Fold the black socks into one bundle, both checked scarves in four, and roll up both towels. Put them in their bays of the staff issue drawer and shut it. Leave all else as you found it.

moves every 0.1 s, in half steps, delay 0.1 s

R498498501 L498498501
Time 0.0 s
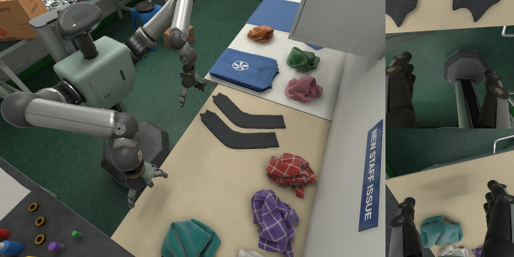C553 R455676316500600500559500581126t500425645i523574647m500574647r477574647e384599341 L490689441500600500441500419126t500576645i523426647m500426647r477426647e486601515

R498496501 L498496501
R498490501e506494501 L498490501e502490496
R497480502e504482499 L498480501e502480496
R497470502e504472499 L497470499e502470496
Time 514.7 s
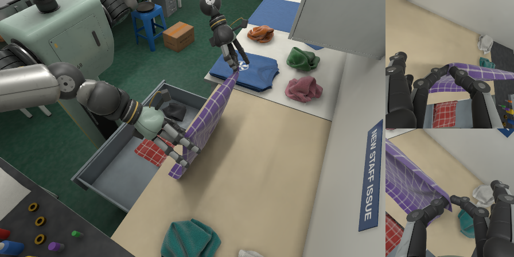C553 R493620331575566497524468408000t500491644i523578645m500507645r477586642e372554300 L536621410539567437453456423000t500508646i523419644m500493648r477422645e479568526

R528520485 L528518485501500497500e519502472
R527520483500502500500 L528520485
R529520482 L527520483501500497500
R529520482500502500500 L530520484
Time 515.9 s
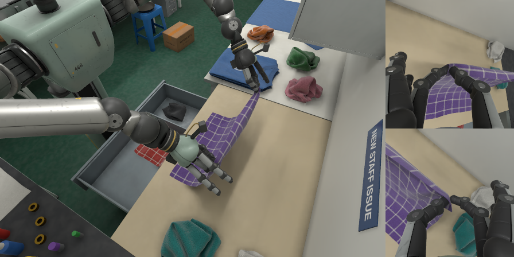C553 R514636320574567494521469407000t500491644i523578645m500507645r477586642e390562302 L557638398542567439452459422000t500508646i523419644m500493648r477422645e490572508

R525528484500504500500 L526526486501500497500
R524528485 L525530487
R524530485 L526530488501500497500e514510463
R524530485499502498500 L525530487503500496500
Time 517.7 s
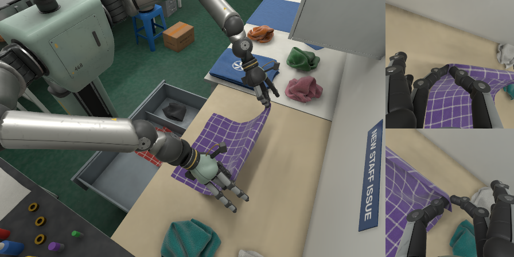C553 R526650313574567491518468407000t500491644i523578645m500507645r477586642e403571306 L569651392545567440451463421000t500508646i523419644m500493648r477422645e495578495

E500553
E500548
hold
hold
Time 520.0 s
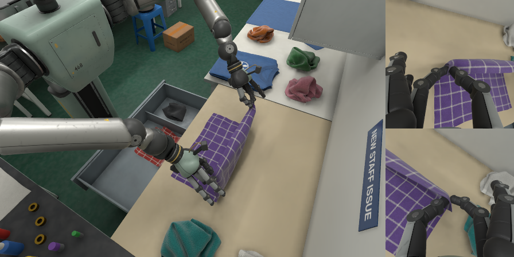C553 R512660321572568487510471405000t500491644i523578645m500507645r477586642e399573303 L554660399543568440441471425000t500508646i523419644m500493648r477422645e493582506

R467506518503502501500 L464506517502504499500
R467508518 L466506516503502496500
R467510515500504500500 L469508515503502496500
R469512515 L469510515502504499500
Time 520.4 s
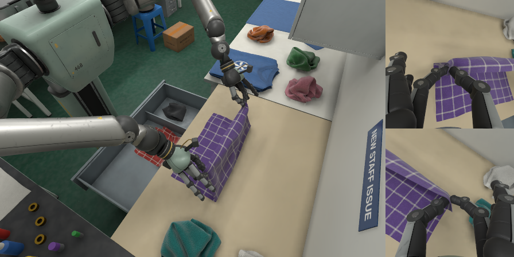C553 R505662325572568486509472404000t500491644i523578645m500507645r477586642e396573301 L547662403543568441439473425000t500508646i523419644m500493648r477422645e491582511

R472514515501502502500 L471512514502504499500
R472516515503502501500 L472514515
R471516514 L471514514502502499500e493520520
R471516514500502500500 L471514514502504499500
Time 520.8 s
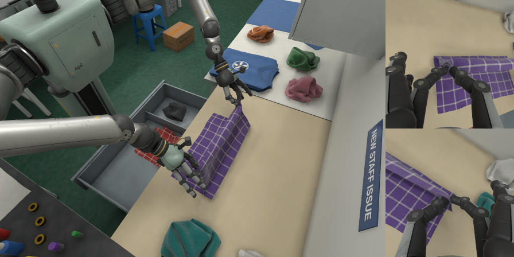C553 R499666328571569485507473404000t500491644i523578645m500507645r477586642e395574300 L542665406542568441437475426000t500508646i523419644m500493648r477422645e489584516

R474516514500504500500e505504502 L472516515
R474518514e505504502 L474516514501502497500
R474518514 L474518514503502496500
R474518512501502502500 L474518512504504498500
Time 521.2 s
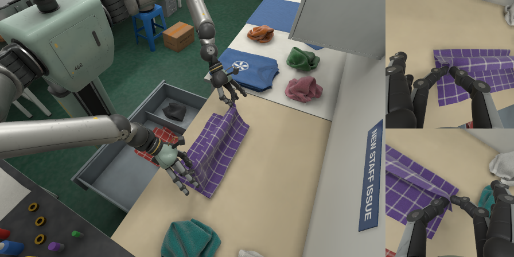C553 R493670331570569484505473404000t500491644i523578645m500507645r477586642e394575299 L536669409542568440436476427000t500508646i523419644m500493648r477422645e487587520

R474518512 L474518512
R475518513502502499500 L474518512502502499500
R477518512502504499500 L477516512501502497500
R478520510 L476516511501504497500
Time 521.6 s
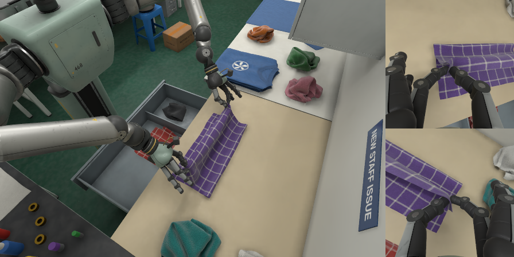C553 R488674334570570484503474403000t500491644i523578645m500507645r477586642e394578299 L531673412542569441434478428000t500508646i523419644m500493648r477422645e486589522

R477520512500502500500 L476518511503504496500
R476520511501504502500 L476518511
R478520510 L478518510502504499500
R481518511502502499500 L479518511502504499500
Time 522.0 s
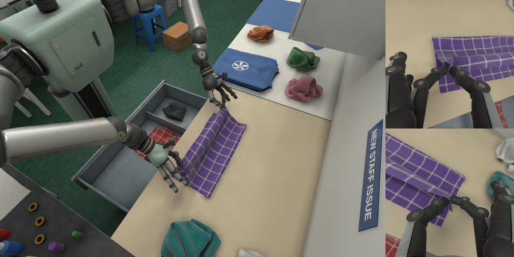C553 R484679336569570482501475403000t500491644i523578645m500507645r477586642e395580299 L526677414542569441432480429000t500508646i523419644m500493648r477422645e485592525

R481520511502502499500 L481518511503504496500
R480520509500504500500 L480520509e495520507
R480520509 L480520509502502499500
R482520510501502502500 L482518510502502499500
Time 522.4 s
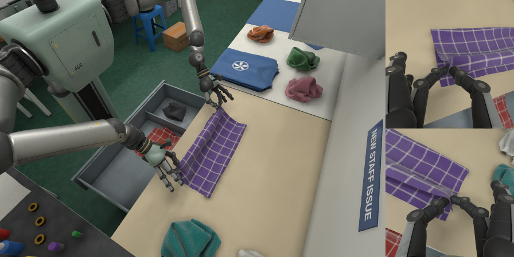C553 R480683338569570481499475403000t500491644i523578645m500508645r477586642e396583299 L522682416541569441430483431000t500508646i523419644m500493648r477422645e483594527

R489512506 L489510506501502497500
hold
hold
R497498499
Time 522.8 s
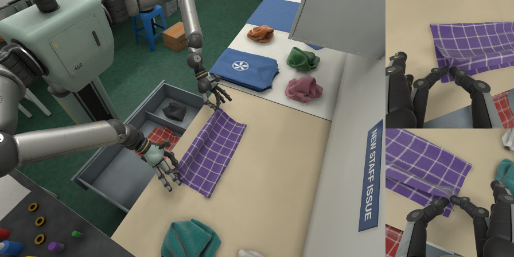C553 R478686339568571481499475403000t500491644i523578645m500508645r477586642e397585299 L521684418541569441429484432000t500508646i523419644m500493648r477422645e483596528

hold
hold
R497498499
R496498497
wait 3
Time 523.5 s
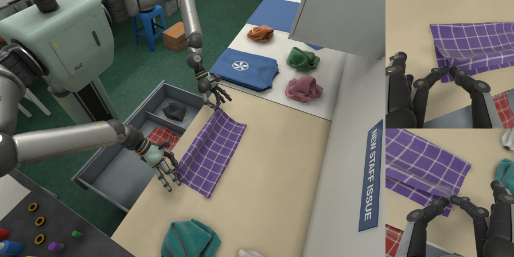C553 R478686339568571481499475403000t500491644i523578645m500507645r477586642e396585299 L521684418541569441429484432000t500508646i523419644m500493648r477422645e483596528

R510484492 L510486492
R520472487 L522474486
R527468483 L529470482
R527468483 L527472483
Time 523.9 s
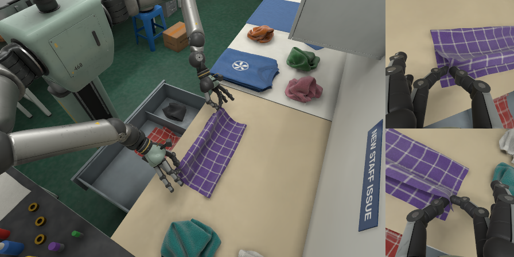C553 R481682337568571481499476403000t500491644i523578645m500507645r477586642e396583299 L524681415541569441429484432000t500508646i523419644m500493648r477422645e483595527

R525470484 L527472483
R525470484 L528472485
R525472484 L528474485
R525474484e506486506 L527476483
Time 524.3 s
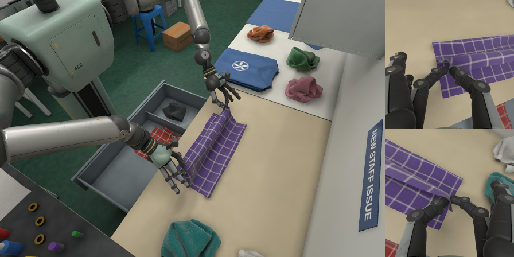C553 R488676334568571481499475403000t500491644i523578645m500507645r477586642e396580299 L531675412541569441429484432000t500508646i523419644m500493648r477422645e485593523

R527476483e507484508 L527476483
R527476483 L528478485
R529476482 L530478484
R529476482 L530476484
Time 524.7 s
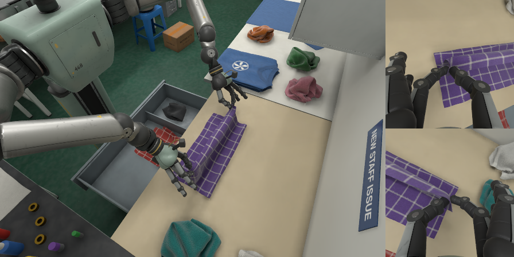C553 R494671330568571481499475403000t500491644i523578645m500507645r477586642e397577300 L537671408541569441429484432000t500508646i523419644m500493648r477422645e488591519

R527478483 L530476484
R530476484 L532476483e513482470
R532478483 L532478483e514484467
R531480481 L532478483
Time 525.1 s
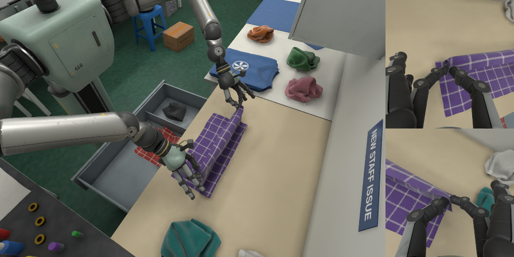C553 R501666326568571481499475403000t500491644i523578645m500507645r477586642e398575302 L545666404541569441429484432000t500508646i523419644m500493648r477422645e490588515

R529482482 L530482484
R529482482 L530482484
R527488483 L528488485
R527492483502502499500 L528492485
